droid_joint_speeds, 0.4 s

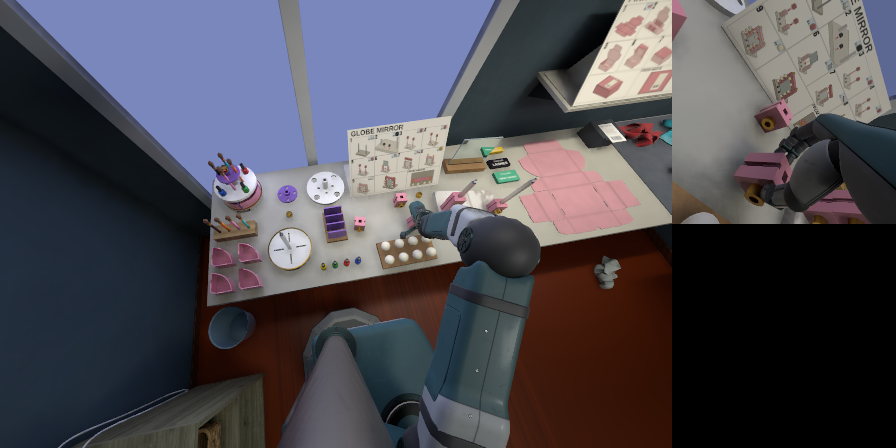R joints -63 63 94 -18 -29, 340 549 75, 32 -2 -95, 7 100 0, 36, tips 15 20 124, 24 70 125, 7 71 126. Torso joints 766. Base. Head 80 67. Camera -49 231 913, 7 38 -92, 99 -17 0

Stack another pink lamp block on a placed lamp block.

[0.10, -0.44, 0.19, 0.23, -0.08, 0.78, 0.000, 0.000, 0.000, 0.000, 0.000, 0.000, 0.000, 0.000, 0.000, 0.000, 0.000, 0.000, 0.000, 0.00, 0.00]
